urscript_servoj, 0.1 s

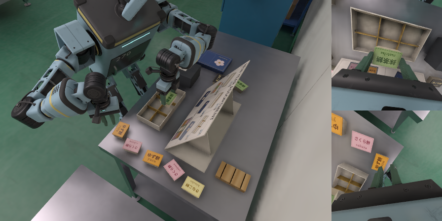R joints 94 66 -41 125 -87 115 -96, 407 -338 966, 2 0 -100, -49 -87 -1, 20. L joints 121 2 -78 86 89 -103 -81, 467 -63 957, 1 1 -100, -25 97 1, 71. Torso joints 359. Base. Camera 915 -496 1677, -44 41 -80, 68 73 0
servoj([1.6337, 1.1510, -0.7228, 2.1744, -1.5098, 2.0035, -1.6743]) # right
rq_move(208) # right
servoj([2.1171, 0.0267, -1.3606, 1.4976, 1.5613, -1.7896, -1.4134]) # left
rq_move(90) # left
set_torso([0.359])
set_base([0.000, 0.000, 0.0000])

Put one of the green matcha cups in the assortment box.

servoj([1.6307, 1.1514, -0.7240, 2.1753, -1.5117, 2.0013, -1.6744]) # right
servoj([2.0944, 0.0271, -1.4020, 1.5093, 1.5413, -1.7481, -1.4084]) # left
rq_move(104) # left
set_torso([0.360])
